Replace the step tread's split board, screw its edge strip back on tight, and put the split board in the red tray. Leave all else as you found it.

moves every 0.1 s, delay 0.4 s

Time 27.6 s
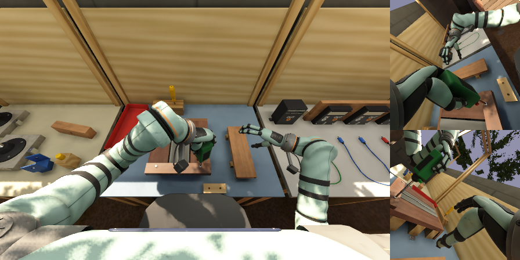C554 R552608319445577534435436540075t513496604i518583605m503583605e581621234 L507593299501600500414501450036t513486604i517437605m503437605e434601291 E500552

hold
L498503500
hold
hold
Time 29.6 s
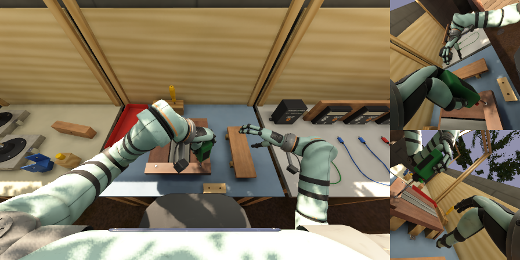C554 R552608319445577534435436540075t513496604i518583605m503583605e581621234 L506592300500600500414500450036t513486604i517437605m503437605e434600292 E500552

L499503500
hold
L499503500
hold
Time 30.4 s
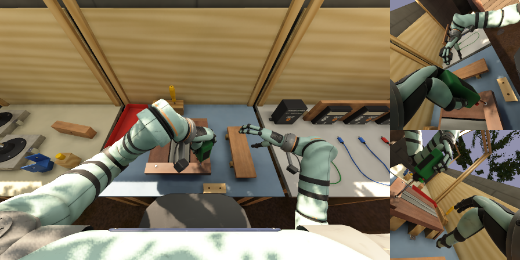C554 R552608319445577534435436540075t513496604i518583605m503583605e581621234 L507592300500600500414500450036t513486604i517437605m503437605e434599293 E500552

L498503500
hold
hold
hold
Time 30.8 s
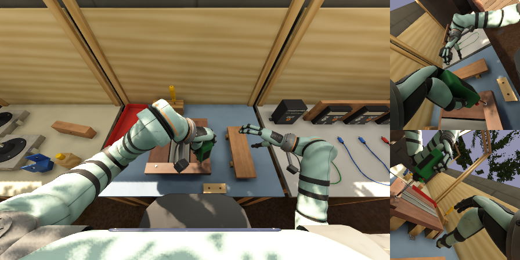C554 R552608319445577534435436540075t513496604i518583605m503583605e581621234 L507592300500600500414500450036t513486604i517437605m503437605e434599293 E500552

hold
hold
hold
hold
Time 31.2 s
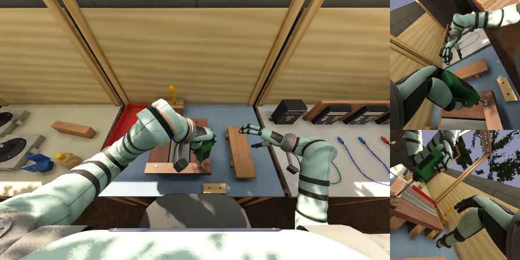C554 R552608319445577534435436540075t513496604i518583605m503583605e581621234 L506592300500600500414500450036t513486604i517437605m503437605e434599293 E500552

L499492499
L496482499500501500500
L483482500500507500500e486489507
L469487500499514500500e476501495
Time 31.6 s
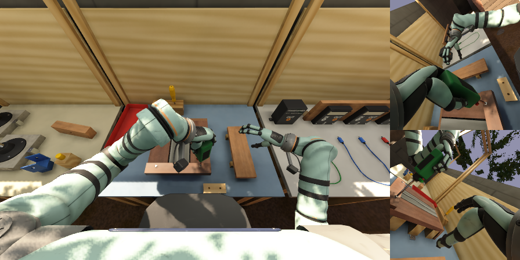C554 R552608319445577534435436540075t513496604i518583605m503583605e581621234 L506592300500600500414500450036t513486604i517437605m503437605e434599293 E500552

L461492499499517500500
L457494500500518500500
L457495501500519500500e468504485
L458496501499519500500e470503484
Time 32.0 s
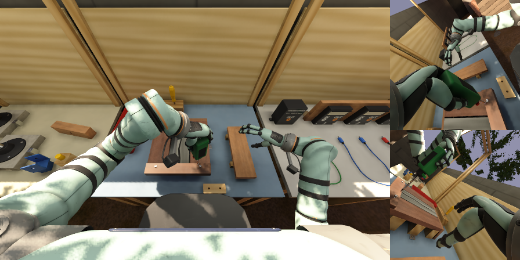C554 R552608319445577534435436540075t513496604i518583605m503583605e581621233 L501587299500600500410500456036t513486604i517437605m503437605e430595296 E500552

L459498501499519501500e469499485
L459500501499519501500
L455506501499519501500e461494478
L455511501499517501500e458491474
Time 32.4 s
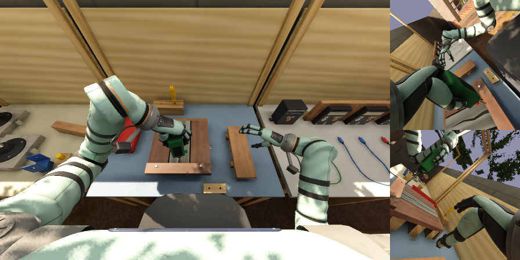C554 R552608319445577534435436540075t513496604i518583605m503583605e582621233 L484585300501600499402501483036t513486604i517437605m503437605e417597290 E500552

L471507500500510500500t502467490e472492483
L490501499500504500500
hold
hold
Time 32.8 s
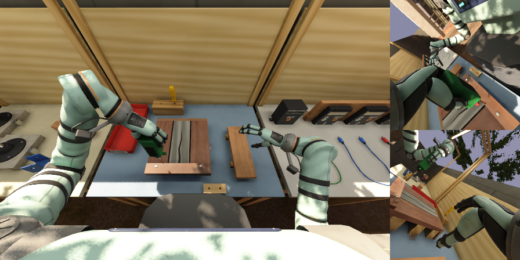C554 R552608319445577534435436540075t513496604i518583605m503583605e581621233 L465587301500600498401501511036t513486604i517437605m503437605e402596281 E500552

hold
hold
L495500497
L492503496
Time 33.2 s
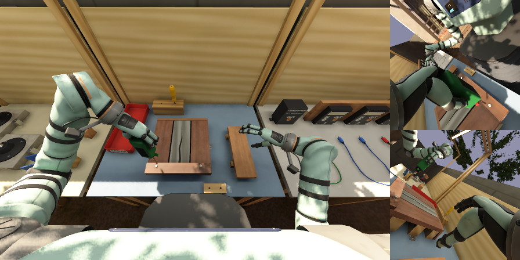C554 R552607319445577534435436540075t513496604i518583605m503583605e582621233 L460588301500600498401501517036t513486605i517438605m503437605e396594277 E500552

L495505497
L499506498
L500508499500500501500
L500508499
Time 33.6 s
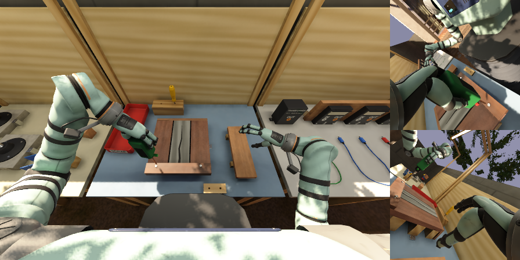C554 R552608319445577534435436540075t513496604i518583605m503583605e582621233 L459589300500600498401501517036t513486605i517438605m503437605e395594276 E500552

L500504499
hold
hold
L499504500
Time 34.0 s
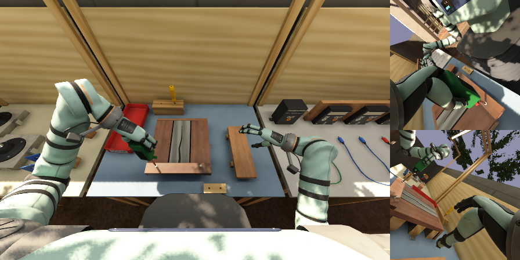C554 R552608319445577534435436540075t513496604i518583605m503583605e582621233 L458593300500600498401500517036t513486605i517438605m503437605e395596273 E500552

hold
hold
L499503500
hold
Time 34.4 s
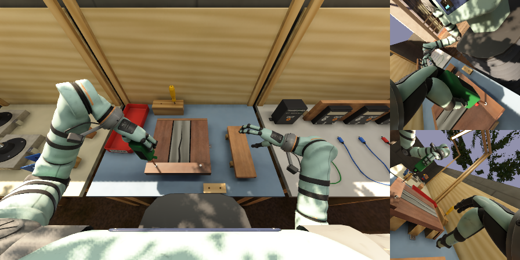C554 R552608319445577534435436540075t513496604i518583605m503583605e582621234 L458593300500600498401500517036t512486605i517438605m503437605e395596273 E500552

hold
hold
hold
L499503500
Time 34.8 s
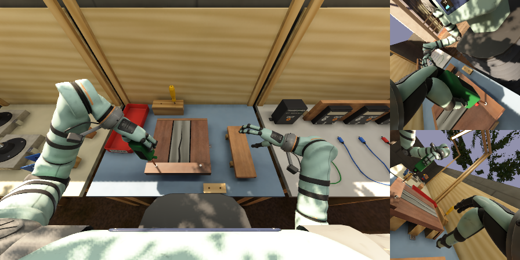C554 R552608319445577534435436540075t513496604i518583605m503583605e582621234 L458593300499600498401500517036t512486605i517438605m503437605e395596273 E500552

hold
hold
hold
hold
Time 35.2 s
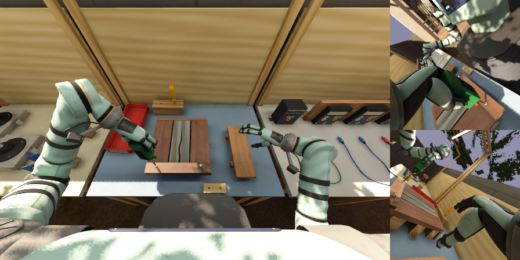C554 R552608319445577534435436540075t513496604i518583605m503583605e582621234 L458592300500600498401500517036t512486605i517438605m503437605e394596273 E500552

L499503500
hold
hold
hold
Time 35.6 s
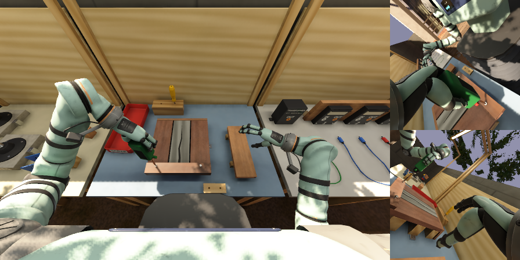C554 R552608319445577534435436540075t513496604i518583605m503583605e582621234 L458592300500600498401500517036t512486605i517438605m503437605e394596274 E500552

hold
hold
L499504500
L499503500
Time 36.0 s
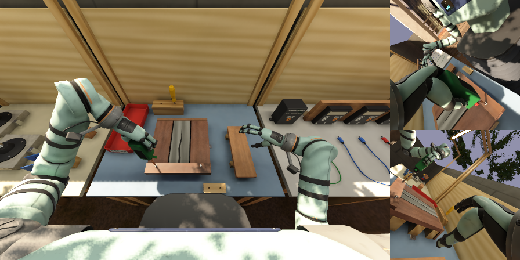C554 R552608319445577534435436540075t513496604i518583605m503583605e582621234 L458592300500600498401500517036t512486605i517438605m503437605e394596274 E500552

hold
hold
hold
hold
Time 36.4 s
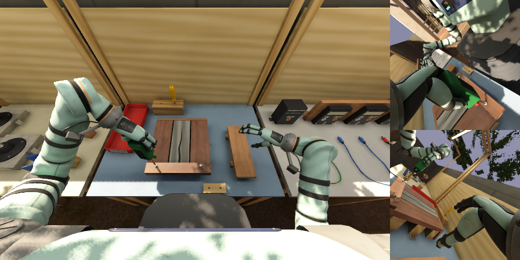C554 R552608319445577534435436540075t513496604i518583605m503583605e582621234 L458592300500600498401500517036t512486605i517438605m503437605e394595274 E500552

L500503500
hold
L499503500t504467489
hold
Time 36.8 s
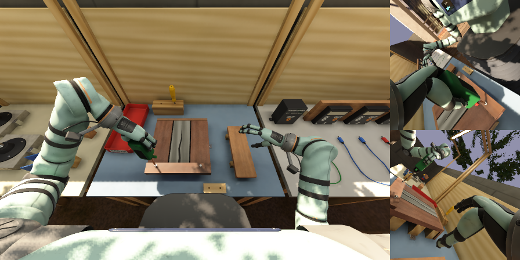C554 R552608319445577534435436540075t513496604i518583605m503583605e582621234 L458591300500600498401500517036t512486605i517438605m503437605e394595274 E500552

hold
hold
hold
hold
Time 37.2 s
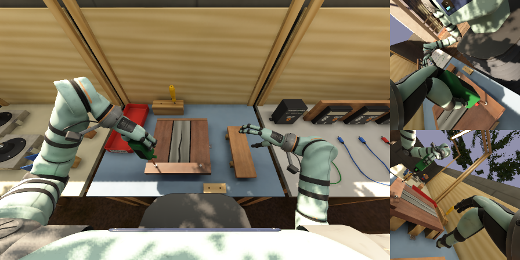C554 R552608319445577534435436540075t513496604i518583605m503583605e582621234 L458591300499600498401500517036t512486605i517438605m503437605e394595274 E500552

hold
hold
hold
hold
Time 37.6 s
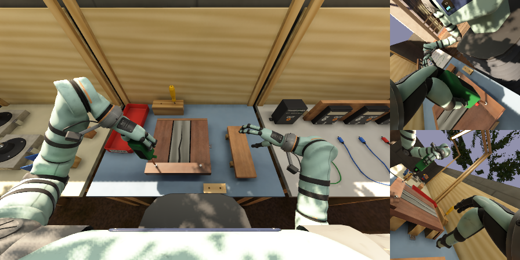C554 R552608319445577534435436540075t513496604i518583605m503583605e582621234 L458591300500600498401500517036t513486605i517438605m503437605e394595274 E500552

hold
hold
hold
L500493499
